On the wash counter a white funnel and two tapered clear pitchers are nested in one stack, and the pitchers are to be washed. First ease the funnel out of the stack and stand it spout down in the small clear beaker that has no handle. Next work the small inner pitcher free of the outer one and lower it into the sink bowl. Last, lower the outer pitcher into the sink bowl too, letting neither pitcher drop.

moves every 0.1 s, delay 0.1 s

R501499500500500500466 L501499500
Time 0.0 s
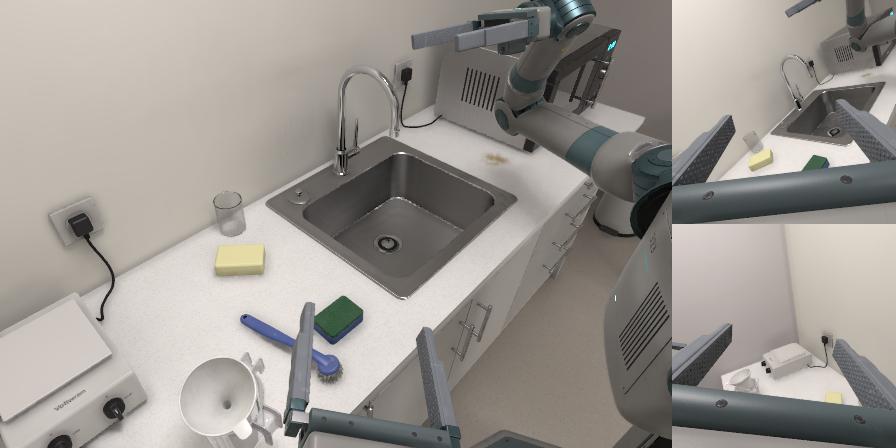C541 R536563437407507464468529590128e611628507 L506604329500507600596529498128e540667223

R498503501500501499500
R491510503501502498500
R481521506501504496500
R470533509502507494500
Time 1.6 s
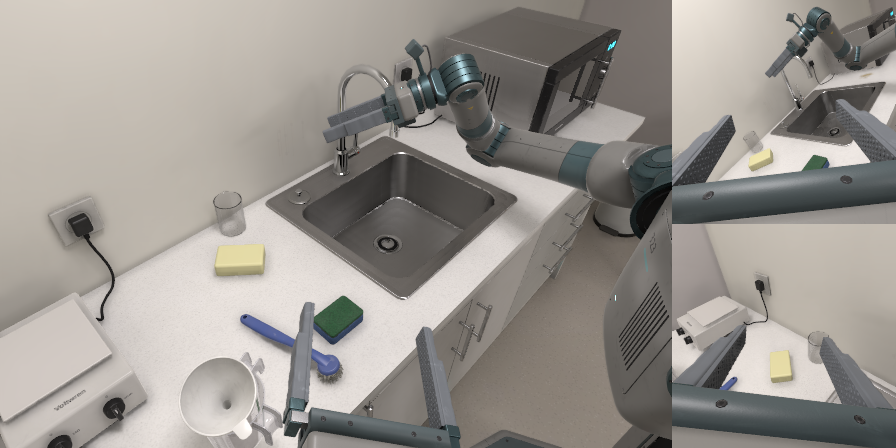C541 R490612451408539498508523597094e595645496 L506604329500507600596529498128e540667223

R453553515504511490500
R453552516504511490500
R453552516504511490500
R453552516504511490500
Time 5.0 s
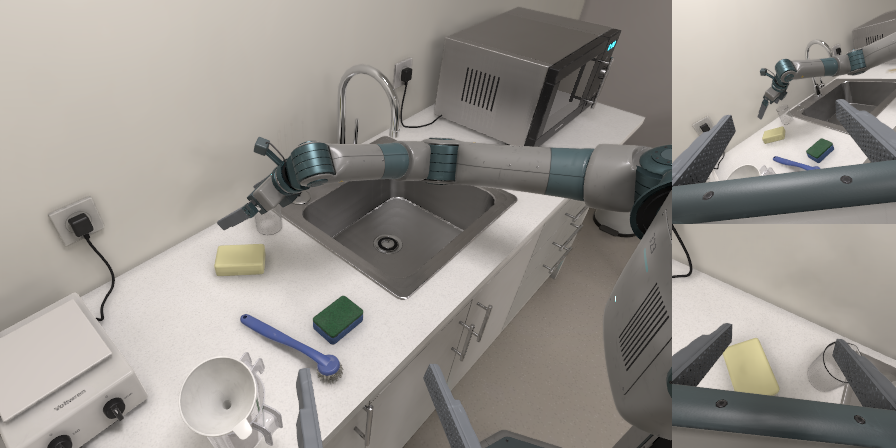C541 R442659448434567535544495590128e557639467 L506604311478510597596520519128e555666213

R513472436504492498500e481476482 L501501445497480491500
R513473434504492498500e480471480 L502501444498479491500
R513476433503492498500e480471478 L501501445498479491500
R513478433503492498500e480470476 L502500447498481492500
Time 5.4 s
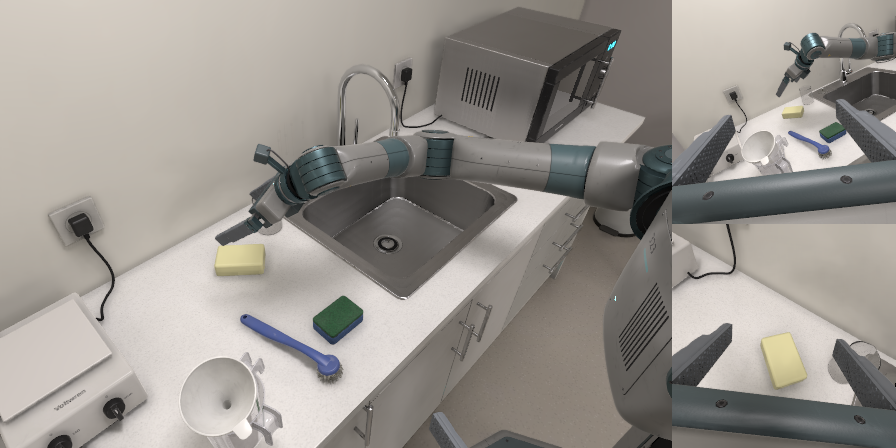C541 R445650428432566532535490593128e551632462 L506605293459516590591511540128e566667208

R513481432503491498500e480467474 L502500457498484493500
R513484432503491498500e480471470 L502500468498488495500
R513486431504491498500e480472466 L501500481
R513489431504492498500e481469464
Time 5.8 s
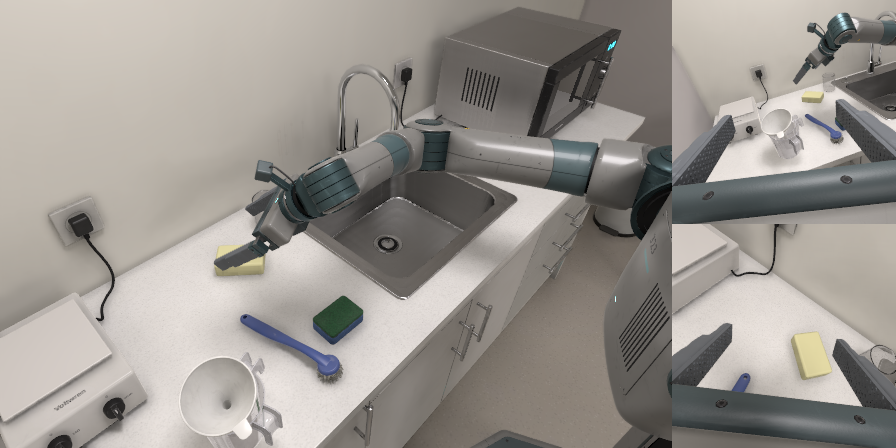C541 R449644406431566528526486596128e545622455 L506605280445521581583506555128e573668205

R514492430504492498500e482474461
R514494430503492498500e482480456
R514497429503491498500e484487455
R514500430503491498500e486480454 Le499500500
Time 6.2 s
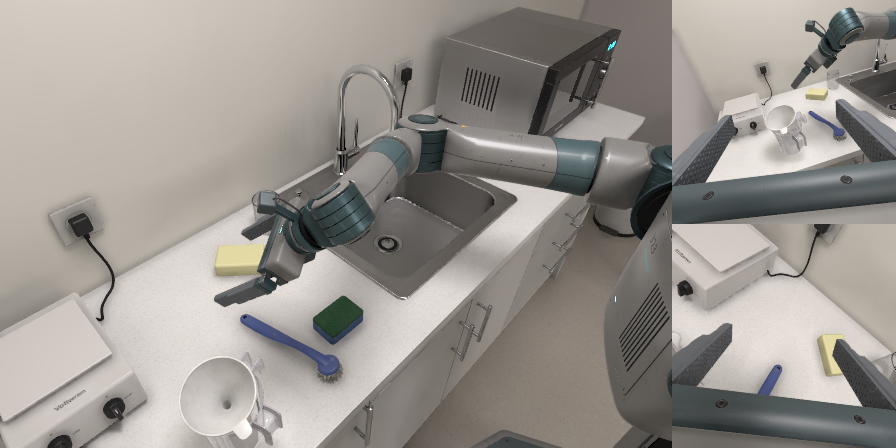C541 R453642383430567525517482597128e539613443 L506605278444522580583506556128e574667205

R514502430503491498500e487480452
R514505430503492498500
R514507430503492498500
R514510431503492499500
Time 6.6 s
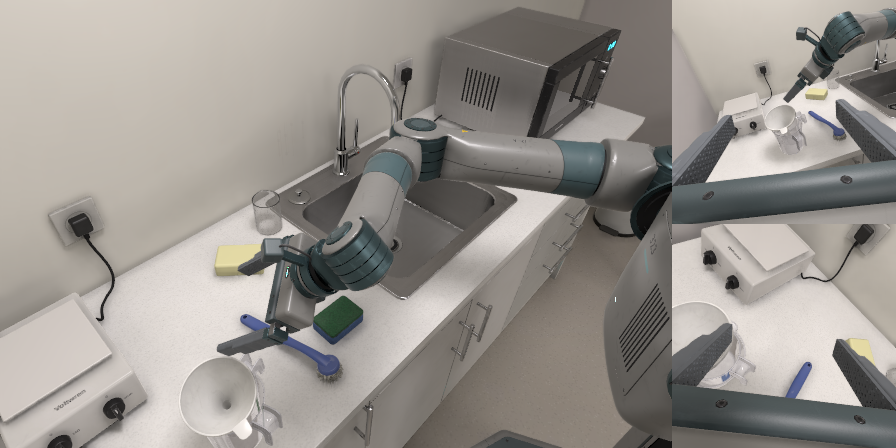C541 R457643361429567521508478597128e535608428 L506605278444522580583506556128e574667205

R513511434503492499500
R512512439503492499500
R510510451503494499500
R508508464502495499500
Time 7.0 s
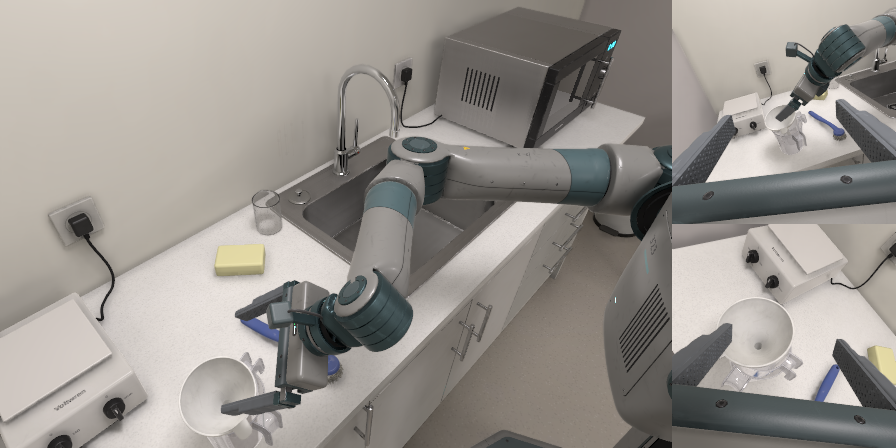C541 R460647340429568518500474597128e532608412 L506605278444522580583506556128e574667205

R506504479
hold
hold
hold
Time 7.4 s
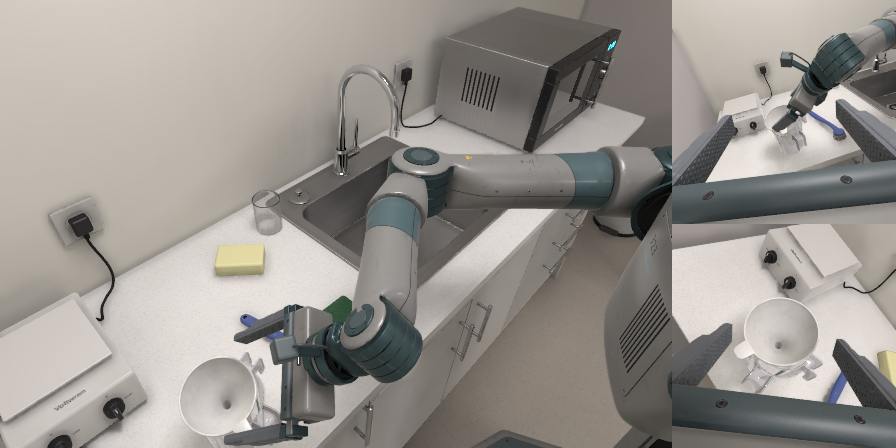C541 R462649333429568517496473596128e532608404 L506605278444522580583506556128e574667205

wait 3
L503498501
hold
hold
L503498501
hold
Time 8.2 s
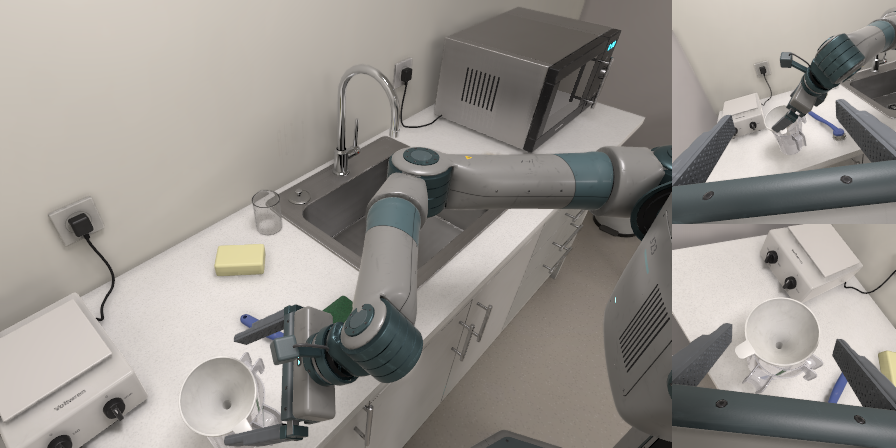C541 R462649333429568516496473596128e532608404 L506605278444522580583506556128e574667205

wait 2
R496504502
R491510503
R483518504
R479522505
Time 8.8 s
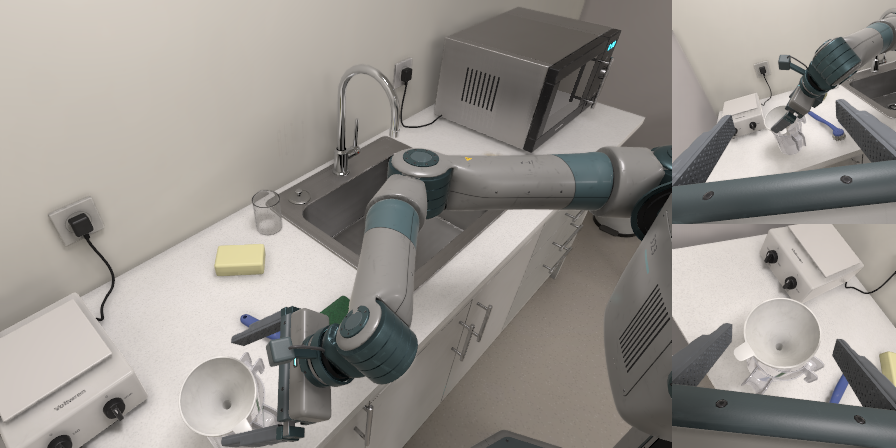C541 R460650333429568516496473596128e532609404 L507605278444522580583506556128e574667205

R478523505
R480521506
R483517505500499501500
R486514505
